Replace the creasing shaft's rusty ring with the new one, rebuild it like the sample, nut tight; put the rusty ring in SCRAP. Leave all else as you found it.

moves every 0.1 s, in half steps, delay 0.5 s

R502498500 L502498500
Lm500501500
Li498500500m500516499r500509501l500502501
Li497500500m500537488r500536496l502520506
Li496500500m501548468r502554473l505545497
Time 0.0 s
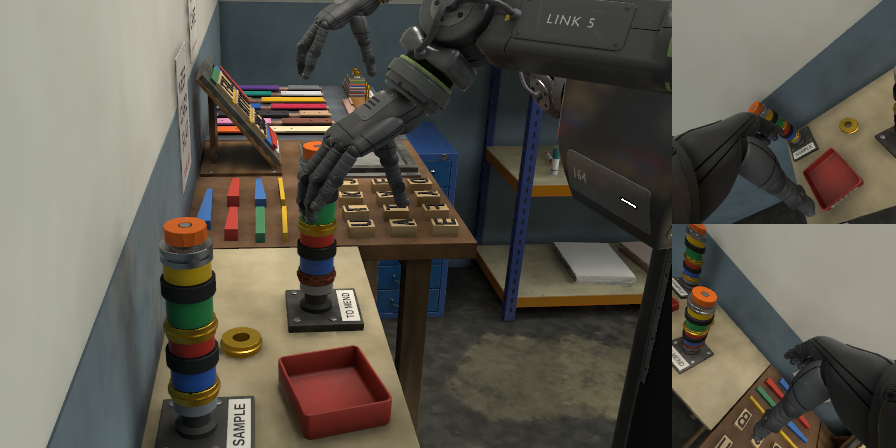C522 R501552516500600500404500472080t513490603i518589604m503590605r489590602l476588586e555510593 L506566423500600500596500528081t513510603i518411604m503410605r489410602l476412586e592525388

Li497500500m502537463r502546457l506553474
Li498500500m502518471r502523461l504535460
Lm501505487r501504478
Lm500502494l500499485
Lm500500496r500500496l500500496
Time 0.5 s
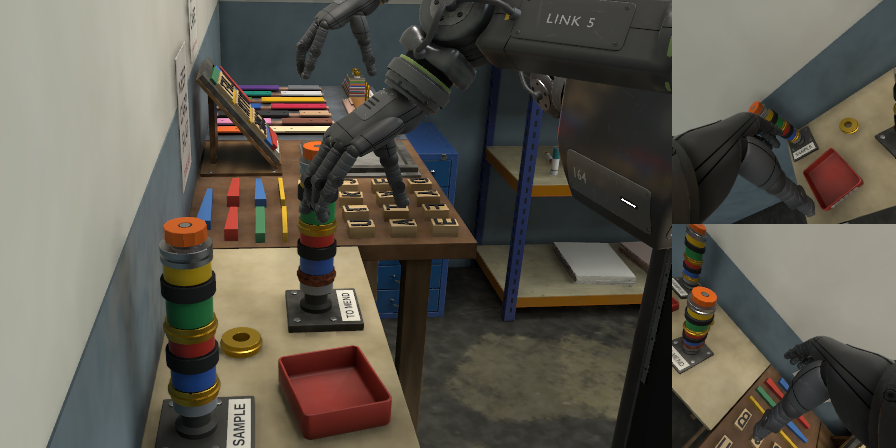C522 R501551516500600500404500472080t513490603i518589604m503590605r489590602l476588586e555510593 L506566423500600500596500528074t513510603i516411604m503436600r489432602l477423590e592525388

Rm500499500 Lr500500497l500500498
Ri498500500m500484499r500491501l500498501
Ri496500500m500463488r500464495l502480506
Ri496500500m501452468r502446473l505455497
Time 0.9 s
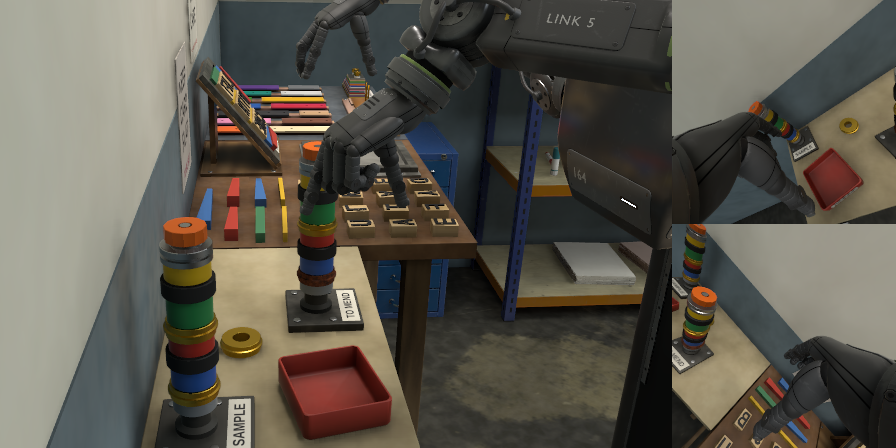C522 R501551516500600500404500472080t513490603i518589604m503590605r489590602l476588586e555510593 L506566423500600500596500528061t513510603i513411604m505464566r492467559l482467553e592525388

Ri497500500m502463463r502455456l506447474
Rm502482471l504465460
Rm501495487
Rm500498494l500501485
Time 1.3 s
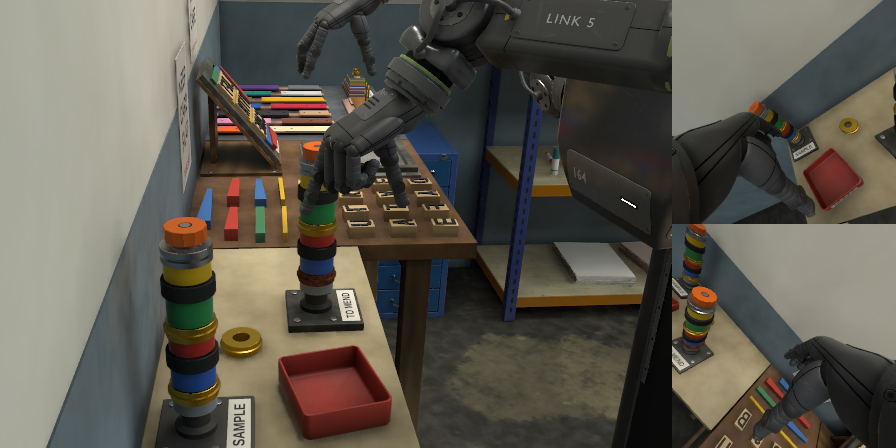C522 R501551516500600500404500472080t513490603i517589604m503581605r489585603l476586587e555510593 L506566423500600500596500528061t513511603i513411604m505463563r492467556l482467550e592525388

Rm500500496r500500498l500500496
Rr500500496l500500498 B504503504
B515511514
Rr500500498 B526520526
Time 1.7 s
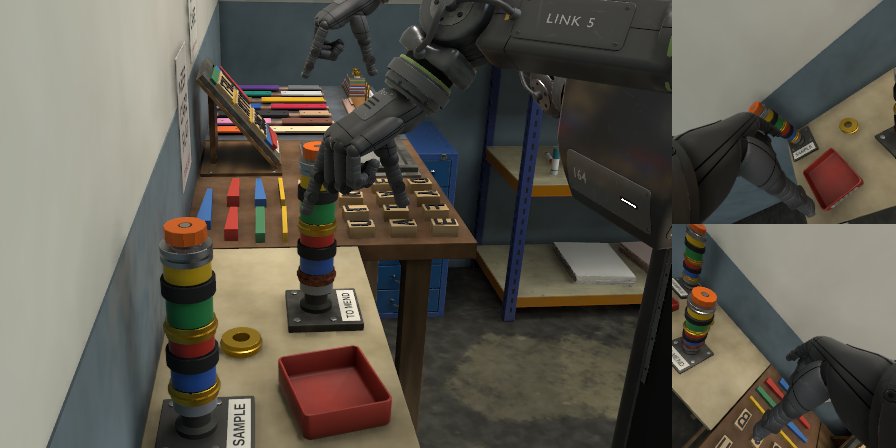C522 R501551516500600500404500472060t513490603i513589604m505537568r491534562l482531559e555510593 L506566423500600500596500528061t513511603i513411604m505463562r492467556l482467550e592525388

Rr500500499 B532525531
B529522528
B518513517
hold
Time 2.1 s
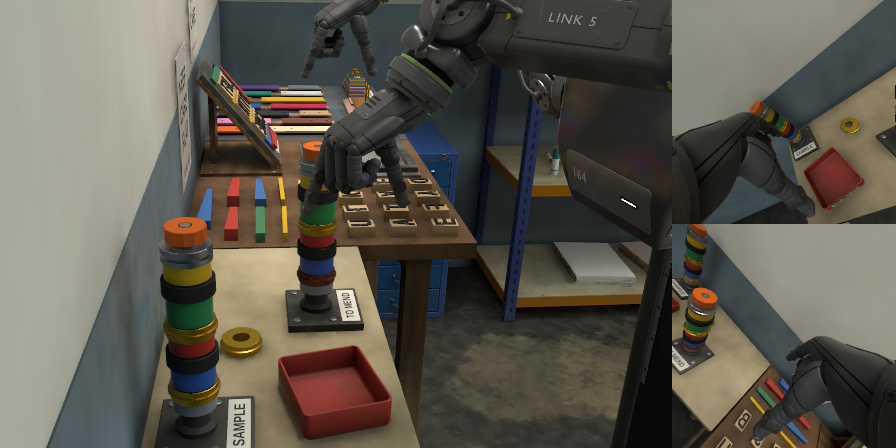C522 R501551515500600500404500472060t513489603i513589604m505537563r491533557l482533551e554510592 L506565422500600500596500528061t513511603i513411604m505463562r492467556l482467550e592525388

hold
hold
hold
hold
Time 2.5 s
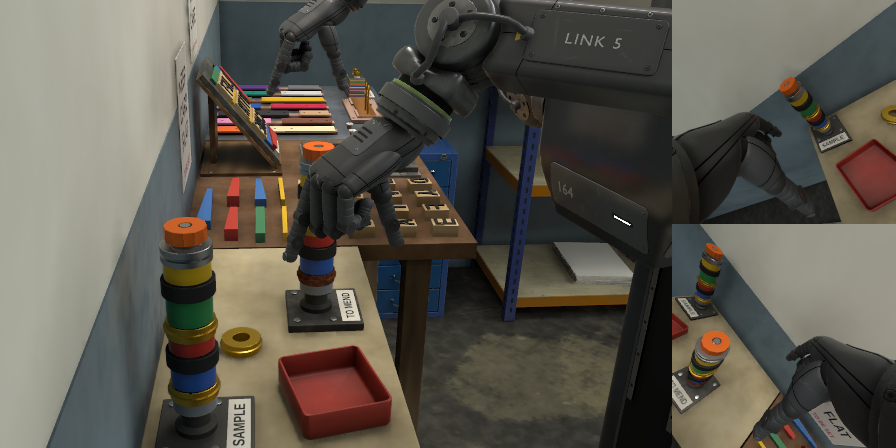C522 R490552490501600501407501464060t513489603i513589604m505537563r491533556l482533550e539510574 L502567397501600501593499536061t513511603i513411604m505463562r492467556l482467550e593525373

hold
hold
hold
R505498505
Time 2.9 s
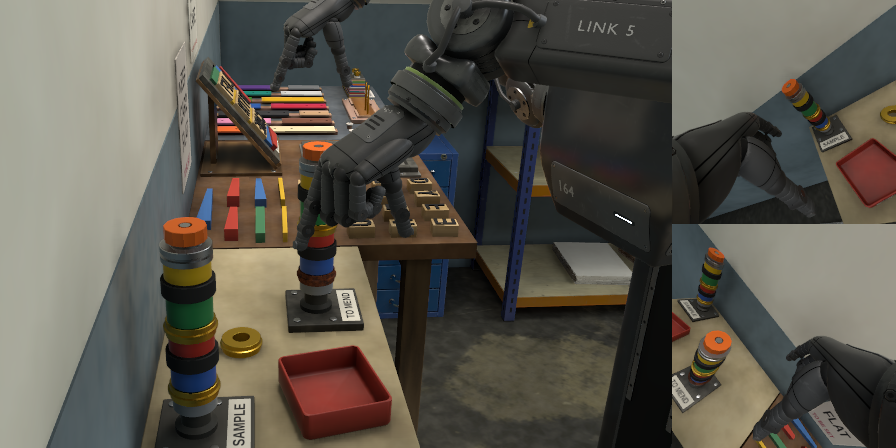C522 R492551493500600499407499464060t513489603i513589604m505537563r491533556l482533550e538510573 L505565400500600499593500536061t513511603i513411604m505463562r492467556l482467550e594525372

hold
hold
hold
R495514511487500495500t500503501i500497501 L500496523500512500500t500497501i500503501
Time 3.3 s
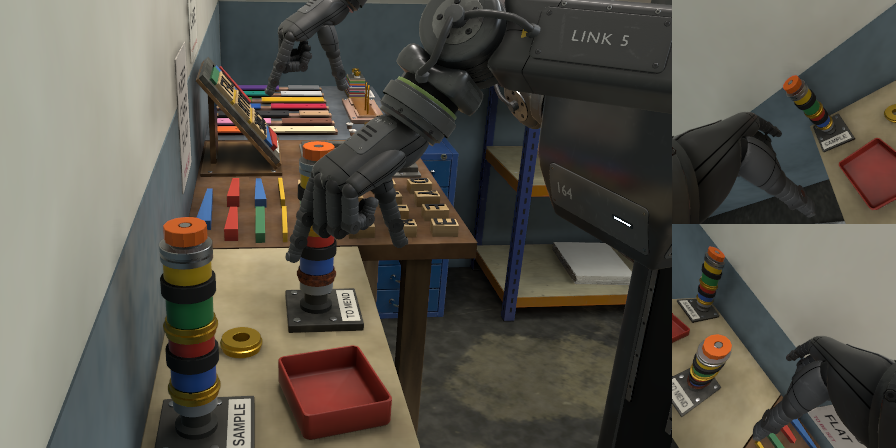C522 R491552491500600500407500464060t513489603i513589604m505537563r491533556l482533550e538510572 L504566398500600500593500536061t513511603i513411604m505463562r492467556l482467550e593525372

R488528522473500491500t500509501i500492501 L499492543500526500500t500491501i500509501
R482542530464500487500t500511501i500489501 L494490563500538500500t500489501i500511501
R478548536461500484500t500511500i500493500 L492488572500544500500t500489500i500511500
R479550534459500483500t500504500i500494500 L491488574500546500500t500489500i500505500
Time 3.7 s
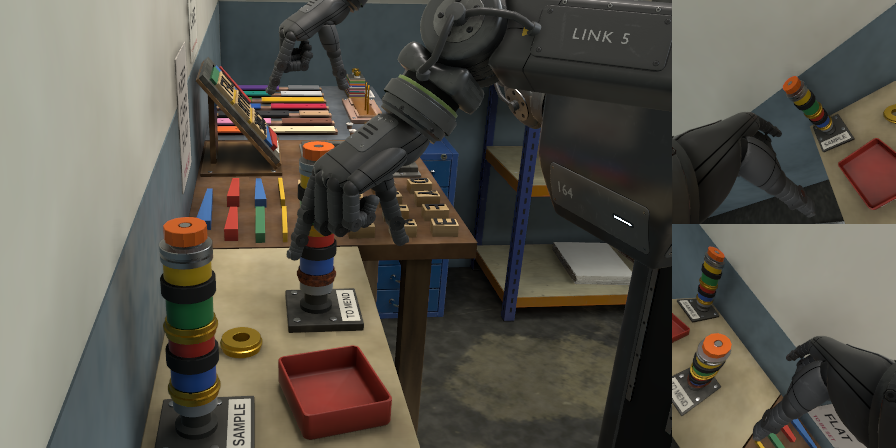C522 R491552491500600500407500464060t513489603i513589604m505537563r491533556l482533550e538510572 L504566399500600500593500536061t513511603i513411604m505463562r492467556l482467550e593525372

R479550534459502483500t500502500i500498500 L492488572500546500500t500495500i500506500
R479550532459502483500t500509500i500489500m500500499r500500499l501500499 L494488573502546500500t500497500i500503500e474498514
R477550531459502483500t500502500i500498500m500500499r500501500l501500500 L494488573502546500500t500487500i500515500m500500499r500499499l501500499
R478548529460500486500t500501500m500499500 L494490573502546500500t500499500i500503500m500500499r500499500l501500500
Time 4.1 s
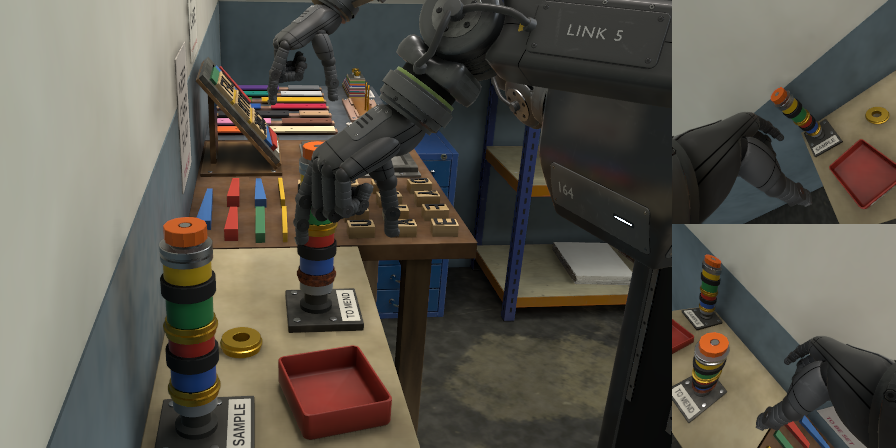C522 R489556494505599486407500464046t513499605i513579605m505537563r491533556l482533550e537516578 L503565405501600500597500522047t513501605i513421605m505463562r492467556l482467550e592525372

R480544528464500487500m500500501 L494490573501544502500t500490499i500512499r500500499l500500499
R489528520475500492500 L494490573502544500500t500504500i500495500m500500501r500500501l500500501
L494488573502546500500m500500501
R501502502 L494488573500546500500
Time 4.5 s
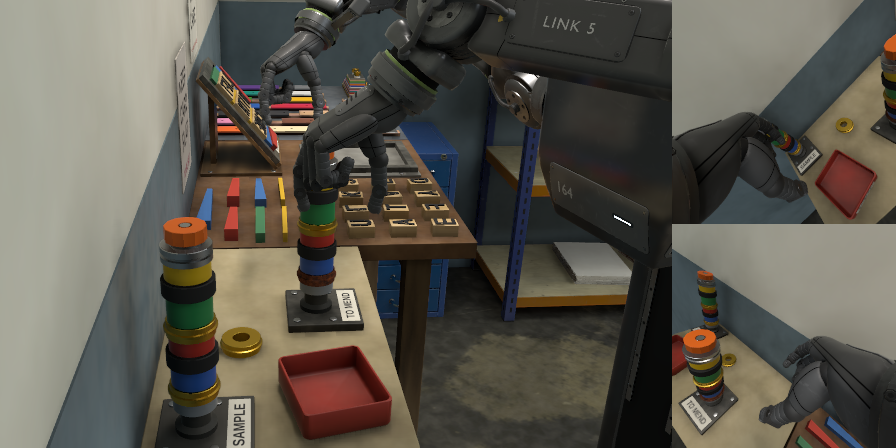C522 R485565499515592463407500464036t513505605i513572605m505537562r491533555l482533550e537531589 L501563418501600500600499496036t513494604i513427605m505463562r492467556l482467550e588525374

R502500499 L492488570500546502500e458506528
L492490570500546502500l500500499e457506530
L494490571502546500500e455508532
L494488573502544500500
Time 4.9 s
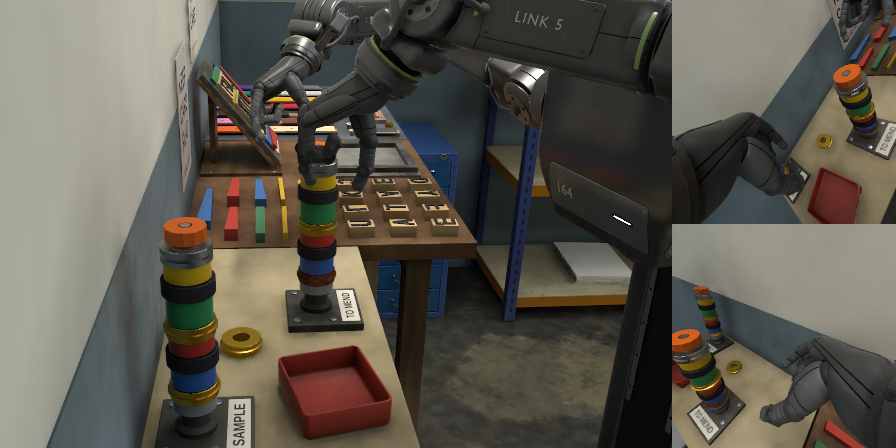C522 R482571503521582446407500464038t513504605i513574605m505537563r491534556l482533550e539543595 L500561430500600500595500470027t513488604i513435605m505463562r492466555l482467550e583526377

L494488573502544500500
L494488573502546500500
L494490571500546500500
L494492571500546500500
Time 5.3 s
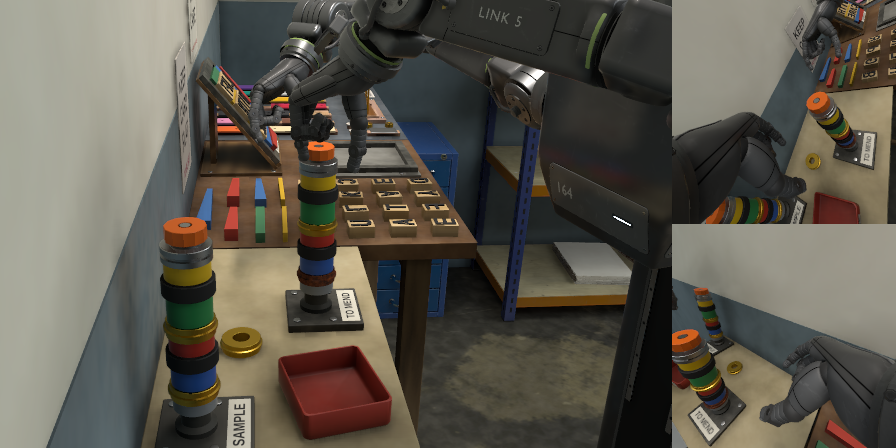C522 R482572503521581445407500464038t513504605i513574605m505537563r491534556l482533550e539544596 L498560443500600499584500445033t513492605i513430605m505463563r492466556l482467550e575527382

L495494567502544500500
L497508553502534500500
L497518536501522502500e477514527
L499520518500512502500
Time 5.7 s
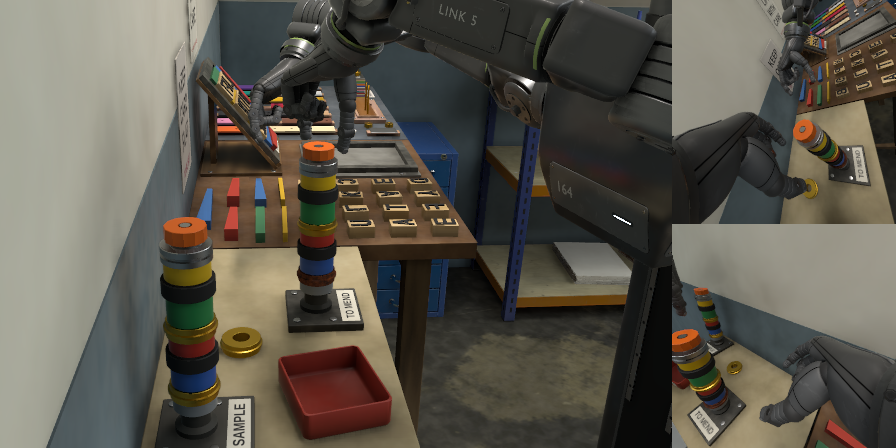C522 R482572503521581446407500464038t513504605i513574605m505537563r491534556l482533550e539544596 L497558455500600500566500425033t513492605i513430605m505463563r492466556l482467550e567529388

hold
hold
hold
hold
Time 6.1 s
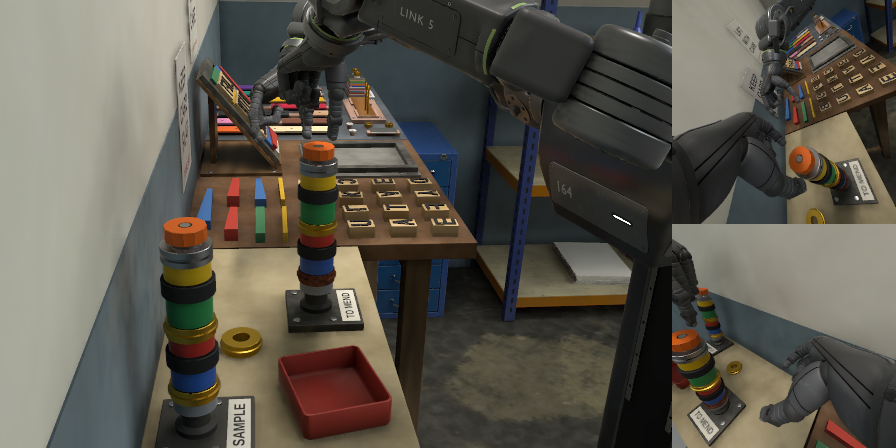C522 R482572503521581445407500464038t513504605i513574605m505537563r491534556l482533550e539544596 L496558466500600500547500412033t513492605i513430605m505463563r492466556l482467550e559532396

hold
R505498497 L505498497
R507496498 L507498498
hold
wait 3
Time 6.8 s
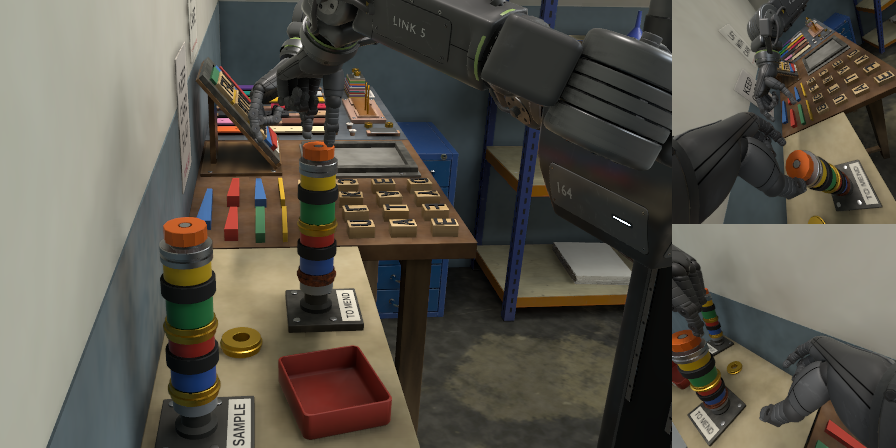C522 R482571503521581445407500464038t513504605i513574605m505537563r491534556l482533550e539544596 L495560467500600500544500410033t513492605i513430605m505463563r492466556l482467550e558533398

L503512497t500495500i500505500
L503524497
L503530497
L505526497t500496500i500505500
L504516499t500496500i500505500
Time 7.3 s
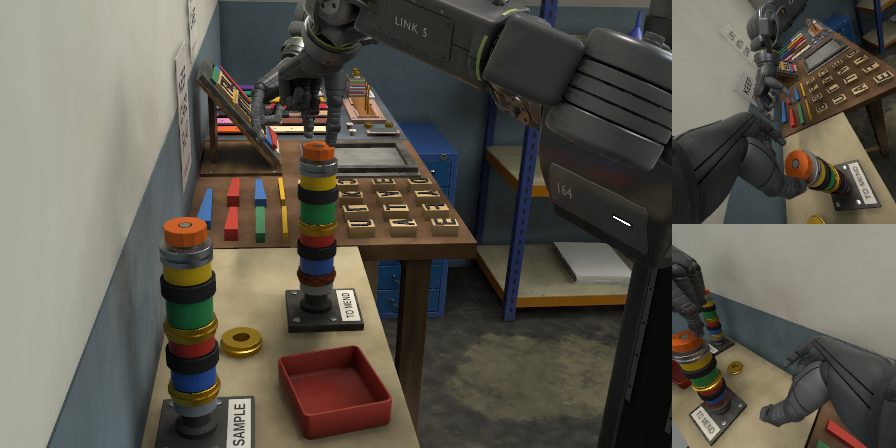C522 R482571503521581445407500464038t513504605i513574605m505537563r491534556l482533550e539544596 L496560467500600500544500410033t513492605i513430605m505463563r492466556l482467550e558532397

Lt500496500i500505500
L504502499500500498500t500496500i499500500
Lt500499500i500502500
Lt501484496i502516496m500500498r500500498l500500499
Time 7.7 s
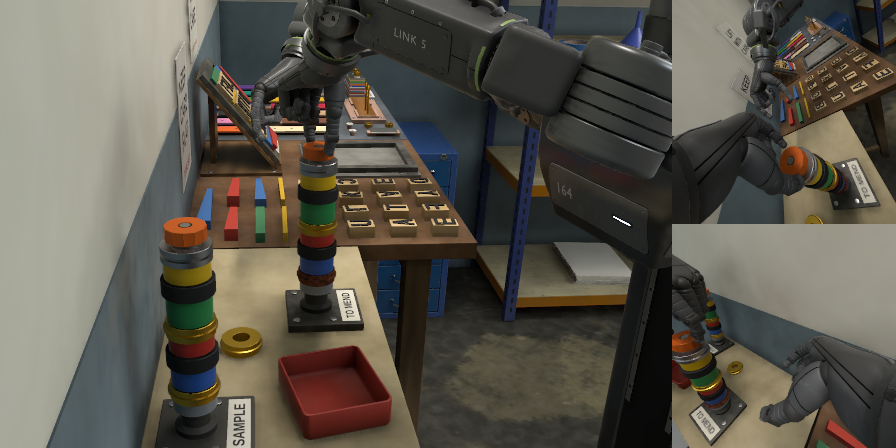C522 R482571503521581445407500464038t513504605i513574605m505537563r491534556l482533550e539544596 L496564467500600500544500410026t513487605i513434605m505463563r492466556l482467550e558534397

L502500499t503470490i505531489m500500497l500500498
Lt504461483i506539481r500500497l501500498
Lm500500497l501499498
Lt504462483i504539481m500500497r500500498l501499498
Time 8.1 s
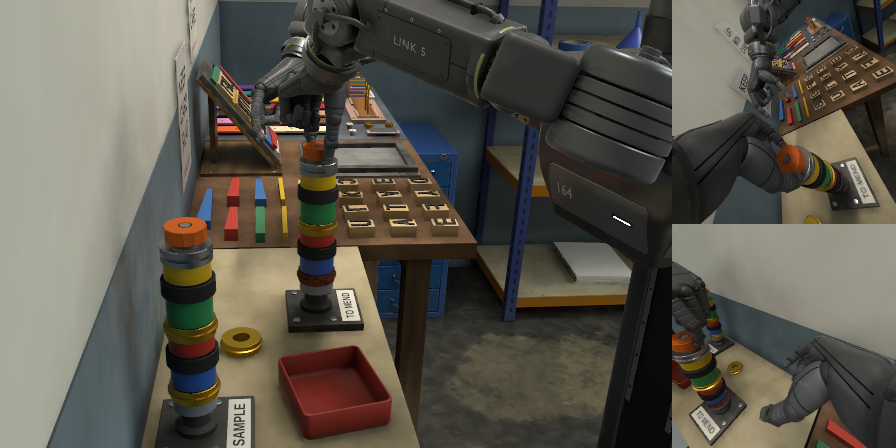C522 R482571503521581445407500464038t513504605i513574605m505537563r491534556l482533550e539544596 L496565467500600500544500410022t513485605i512436606m505463563r492466556l482467550e558535396

L504498499500494502500r500500498
R502500499 L502498499500464502500m500500497r500500498l500500498
L502498499500432500500e528446495
L502498499502406500500t507462483m500500498r500500498l500500498
